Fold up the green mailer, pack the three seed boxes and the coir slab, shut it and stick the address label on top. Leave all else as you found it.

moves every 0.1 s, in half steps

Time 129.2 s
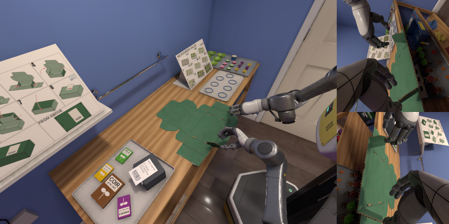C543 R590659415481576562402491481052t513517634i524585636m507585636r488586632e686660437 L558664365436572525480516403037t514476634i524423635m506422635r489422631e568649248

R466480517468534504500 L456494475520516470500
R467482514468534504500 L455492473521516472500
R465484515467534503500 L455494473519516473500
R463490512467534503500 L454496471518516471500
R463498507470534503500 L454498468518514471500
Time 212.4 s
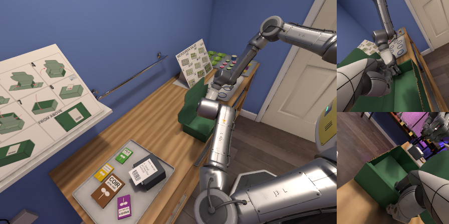C543 R557681444486599509447500415003t517543633i526563636m506562635r489560630e634567474 L540647391498599515473514405000t527412608i525402616m506410620r486415614e526615276

R496500500t501535481i495481492 L435460431505470488500
R494500501500498500500t501536480i496479491m500488495r500495498 L442464439504472491500
Rt501536480i498478490r500496498 L467478461501482495500
Rt501536480 L490492487t500499499
Rt499532483i495481492m499490495r500497499 Lt500499498
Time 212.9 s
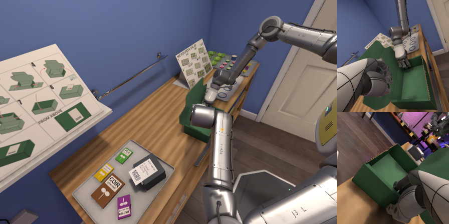C543 R555681444486599508449500414003t517542633i529562635m508561636r488561630e632567473 L530641381502598518489518402000t527412608i525402616m506410620r486415614e528609261

Rt501536480i492481491m498489494 Lt500499499
Rt501537479 Lt500499498
Rt501536480i497479491r501495498 Lt500499499
Rt499532483i499480491m500489495r501497499
Rt500536480i499478490m500488494 Li500503501 B504504500
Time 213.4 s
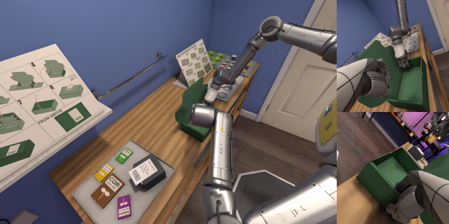C543 R555681445486599508449500414003t517543633i525563636m506561635r489560630e632567473 L530641381502599517489517402000t527413608i525402616m506410620r486415614e528609261

Rt500535481i498479491m500489495 B511513500
Rt499534482 Li500504499 B520524499
R494502497502500499500t498530485i493485494m500491496 Li500504499 B528533499
Rt497527488i495486495m500492497r500496498 B535541500
Rt498530485i496484493m499491496 Lt500498498 B540546500
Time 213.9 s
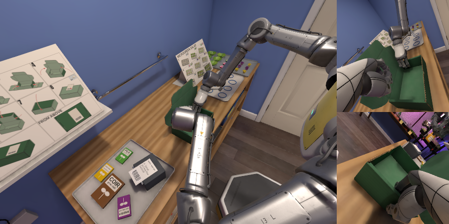C543 R536681440485599509449500414004t517542633i526563636m507562635r489560630e615567469 L511641377502599517489517402000t527413608i525402616m506410620r486415614e511609257

Rt499533482i496481491m499490495 Lt500498499 B542549499
Rt500537479i496479490m499488494r500496499 B541548499
Rt500537480i496479491 B537544500
Rt500536480 B532538500
Rt500537480 B525529500
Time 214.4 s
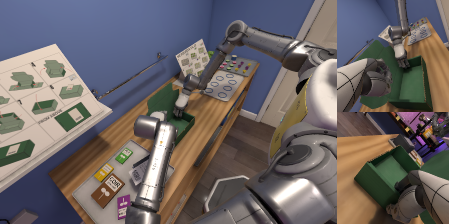C543 R507681433486599509448500414003t517543633i525563635m506561635r489560630e586567462 L481642370502598517489517402000t527413609i525402616m506410620r486415614e481609250

Rt500537480 Lt500499498 B517519500
Rt500537480r500496498 B508509500
Rt499536480
Rt499536480
Rt499536480
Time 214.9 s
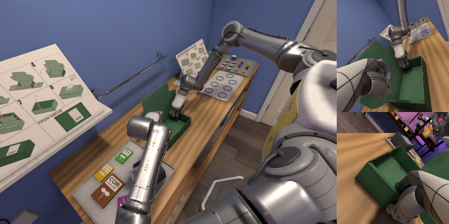C543 R503681433485599509448500414003t517543633i525563636m506561635r489560630e579567461 L478641369502599517489517402000t527413608i525402616m506410620r486415614e474609249

Rt497530485i497482493m500491496r500498499
Rt497528487i497484494m500492497
R502500499t497531484i497481492m500491496
Rt498535481i496479491m499490495r500497499
Rt499536480i496478490m499489495
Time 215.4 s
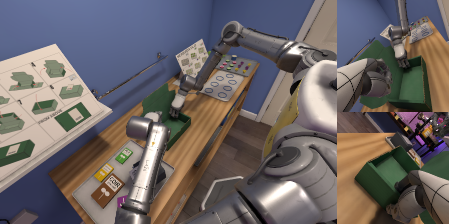C543 R503681433486599509448500414003t517543633i526563636m507561635r489560630e579567461 L477641369502599517489517402000t527413608i525402616m506410620r486415614e474609249

Rt499536480
Rt499536480 Lt500498499
R502498499t498520492i493490496m499494498r500497499
Rt500501500i496501500m499500500r500498500
Ri498502501r500499499
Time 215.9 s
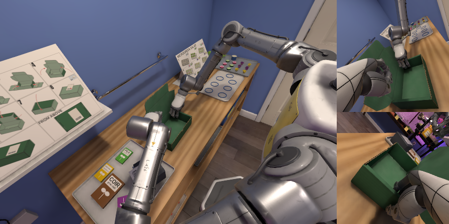C543 R503681432486599509448500414006t517540634i527562635m507562636r489562631e579567461 L477641369502599517489517402000t527413609i525402616m506410620r486415614e474609249

Rt500501499i500502500m500501499r500500499
Rt500501499i500502500r500501499
Rt500500499i499502500m501501500
Rt499497499i500505500m500505500r500505500
Rt499491500i499507500m500509500r500508501
Rt498489501i498507500m500509500r500510501 Lt500499498
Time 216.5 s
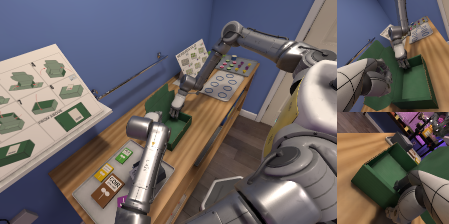C543 R503681433486599509448500414016t516536633i527568636m507568635r489567630e579567461 L477641369502599517489517402000t527413609i525402616m506410620r486415614e474609249

Rt499493501i498504500m500505500r500505501
Rm500501500
hold
hold
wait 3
R503482498
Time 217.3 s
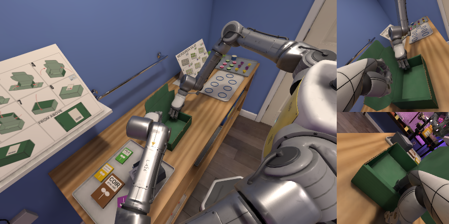C543 R503681433486599509448500414027t515529634i525572636m507573635r489572631e579567461 L477641369502599517489517402000t527413608i525402616m506410620r486415614e474609249

R505454497
R509432495 Lt500498499
R509424495
R524432509496506500500
R550450536491516501500
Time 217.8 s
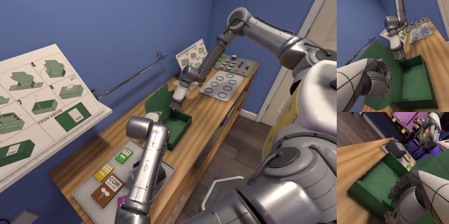C543 R506664433485599508446499416027t515529634i525572636m507573635r489572631e584553461 L477642369502598517489517402000t527413609i525402616m506410620r486415614e474609249

R574466557489524502500
R582472563488528502500
R581470562486528503500
R579468561487528501500
R579470558487528501500
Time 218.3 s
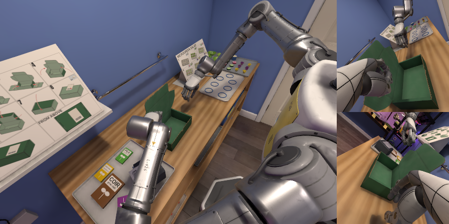C543 R526656450484599501427489433027t515529634i525572636m507573635r489572631e612550470 L478641369502599517489517402000t527413609i525402616m506410620r486415614e474609249

R578470559488526502500
R579470561488526502500e600500502 Lt500499498
R579470561487526501500e603508499
R580470560487528501500e604512493
R580470560488528502500e599512487
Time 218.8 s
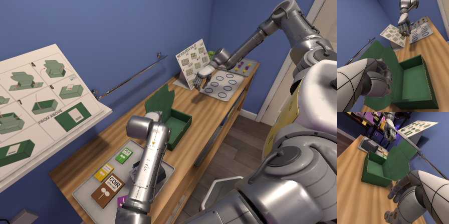C543 R547648466482598494413481454027t515529634i525572636m507573635r489572631e641550470 L478641369502599517489517402000t527413608i525402616m506410620r486415614e474609249

R562476548489520502500e574512488
R532488523496510500500
R506496503
hold
hold
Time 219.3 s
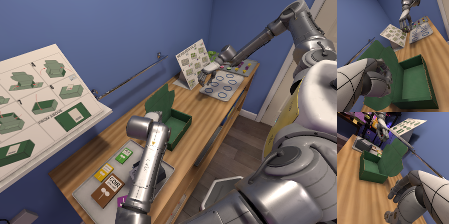C543 R552646470481598492410479461027t515529634i525572636m507573635r489572631e651551468 L477642370502599517489517402000t527413608i525402616m506410620r486415614e474609249

Lt500498499
B500501500
B500509500
B500523500
R496496493500500500500 B500539500
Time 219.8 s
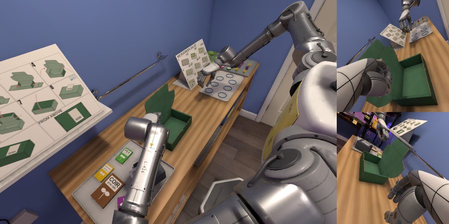C543 R551647468480598492410479461027t515529634i525572636m507573635r489572631e649551465 L476641367501599516489516402000t527413609i525402616m506410620r486415614e472609246

B500550501
B500555501
B500553500
B500545500
B500532500
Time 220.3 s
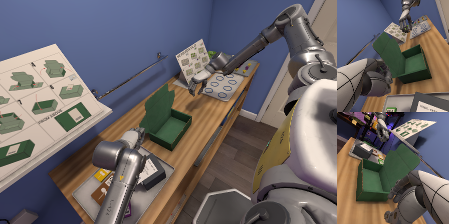C543 R533646444481598492410479461027t515529634i525572636m507573635r489572631e633551444 L458642343502598517489517402000t527413609i525402616m506410620r486415614e456609225

B500516500
R507502505 Lt500499498
hold
hold
hold
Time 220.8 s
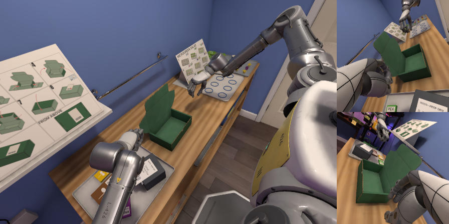C543 R533647443480598492410479461027t515529634i525572636m507573635r489572631e631551441 L458641343502599517489517402000t527413608i525402616m506410620r486415614e454609222

hold
R500500496 L500502496
R502514499e494518501 L502514499t500498499e499518503
R503532501e496536500 L503532501e499536503
R502546499e497548502 L502546499e499548503
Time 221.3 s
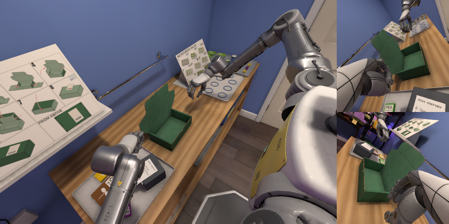C543 R532651443481598492410479461027t515529634i525572636m507573635r489572631e631555441 L458646342502599517489517402000t527414609i525402616m506410620r486415614e454613222

R499546498e495548503 L501546497e499546503
R501540497e496544500 L501540497e499542503
R501524497e497530499 L501526497e498530504
hold
hold
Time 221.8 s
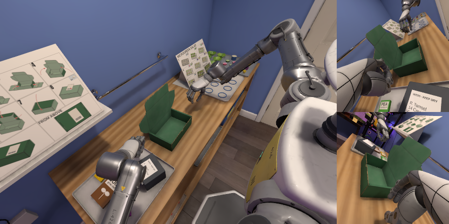C543 R532658443480598492410479461027t515529634i525572636m507573635r489572631e631564441 L457654342502599517489517402000t527413609i525402616m506410620r486415614e454621222

hold
hold
R502500499
L499500505500506500500
L495504519497518502500t501498497
L488508532495530503500t500499498
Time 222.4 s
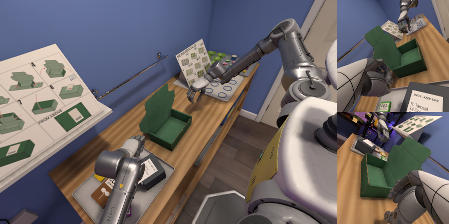C543 R532659443481598492410479461027t515529634i525572636m507573635r489572631e631564441 L457654344502599516483516403000t527413609i525402616m506410620r486415614e453620225

L485510538494534501500
L479508524494532501500
R501498497 L461504483497524502500
L441502449498516501500
L432502433498512501500t501497499
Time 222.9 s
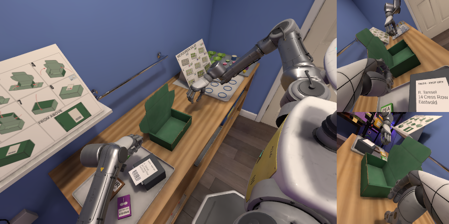C543 R532659443481598492410479461027t515529634i525572636m507573635r489572631e631564441 L448657344504599511460511409000t527414609i525403616m506410620r486415614e449615231

L432504433497512502500
L431504436496514500500
L431504436496514500500
L434504437496514500500
L433504435497514502500
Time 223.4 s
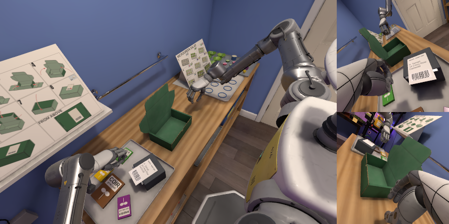C543 R532659443481598492410479461027t515529634i525572636m507573635r489572631e631564441 L430658328504600508449509415000t527413610i525402616m506410620r486415614e449611225

L433502435497514502500t500499498
L443502445497510502500
L469502470496506500500
L491500489
L502498499498500501500
